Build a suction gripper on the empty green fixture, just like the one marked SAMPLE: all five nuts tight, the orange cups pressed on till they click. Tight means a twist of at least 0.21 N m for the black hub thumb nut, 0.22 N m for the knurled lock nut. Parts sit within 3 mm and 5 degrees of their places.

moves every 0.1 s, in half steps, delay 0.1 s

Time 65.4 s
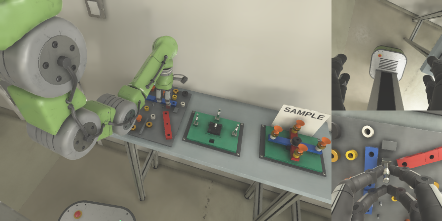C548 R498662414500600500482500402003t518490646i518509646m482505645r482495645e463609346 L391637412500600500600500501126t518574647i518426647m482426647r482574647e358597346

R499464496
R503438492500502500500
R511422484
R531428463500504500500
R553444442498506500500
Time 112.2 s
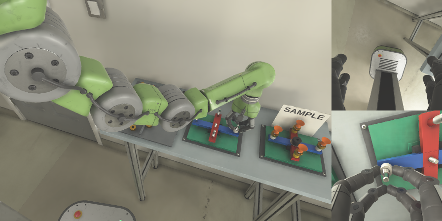C548 R570665379500600500413500550014t519485646i518515646m482505645r482495645e501601344 L391637412500600500600500501126t518574647i518426647m482426647r482574647e358597346

hold
hold
hold
R498502498t500510496i500486495m500487494r500513494
Rt500503499i500495499m500495498r500505498
Rt500499500i500501500m500501500r500499500
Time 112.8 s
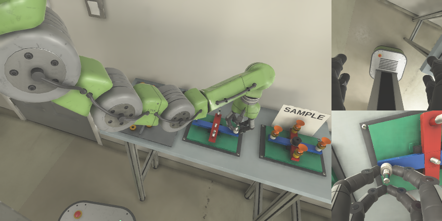C548 R570665379500600500413500550015t519485646i518516646m482506646r482494646e501601344 L391637412500600500600500501126t518574647i518426647m482426647r482574647e358597346

Rm500501500r500499500
R496498499t500498500i500501500m500502500r500498500
Rt500498500i500502500m500502500r500498500
Rt500494500i500506500m500507500r500493500
Rt500493500i500507500m500513500r500486500
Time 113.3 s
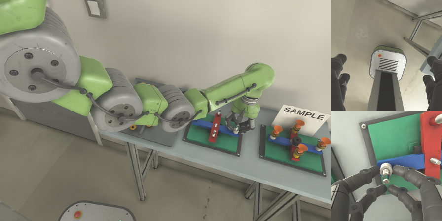C548 R570665379500600500413500550022t519481646i518519646m482509646r482491646e501601344 L391637412500600500600500501126t518574647i518426647m482426647r482574647e358597346

Rt500496500i500505500
Rt500499500i500501500m500509500
R498494498t500501500m500505500r500495500
R498482498m500503500
R496464497m500501500
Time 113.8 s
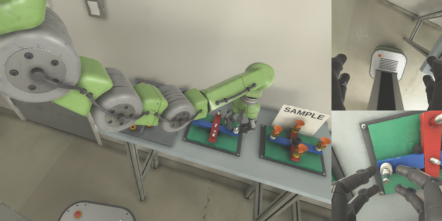C548 R570664379500600500413500550030t519477646i518523646m482522646r482477646e501601344 L391637412500600500600500501126t518574647i518426647m482426647r482574647e358597346

R492442501m500501500
R481426505m500500501
R453430512500502500500
R426448519500504500500
R406474526500506502500
